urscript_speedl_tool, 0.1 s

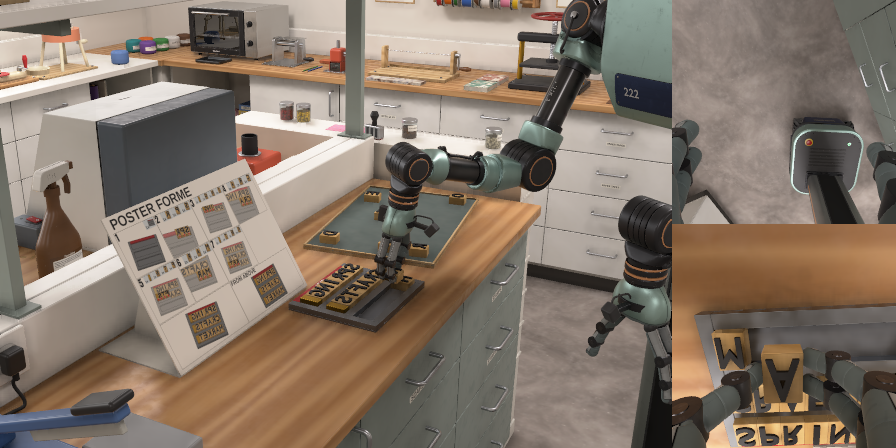R 116 695 1546, -11 99 6, -48 0 -88, 25, tips 0 -22 146, 12 21 147, -12 20 147. L 449 653 1091, 0 100 0, -53 0 85, 126, tips 0 75 145, 12 -74 147, -12 -74 147. Base. Camera 760, 0 36 93, 100 0 0

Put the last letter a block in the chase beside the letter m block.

speedl(in_tool([0.010, 0.014, 0.027, -0.03, 0.06, -0.09]), a=5) # right
rq_move(234) # right
set_thumb([0.000, 0.000, 0.000]) # right
set_index([0.000, 0.000, 0.000]) # right
set_middle([0.000, 0.000, 0.000]) # right
speedl(in_tool([0.000, 0.000, 0.000, 0.00, 0.00, 0.00]), a=5) # left
rq_move(0) # left
set_thumb([0.000, 0.000, 0.000]) # left
set_index([0.000, 0.000, 0.000]) # left
set_middle([0.000, 0.000, 0.000]) # left
set_base([0.000, 0.000, 0.00])
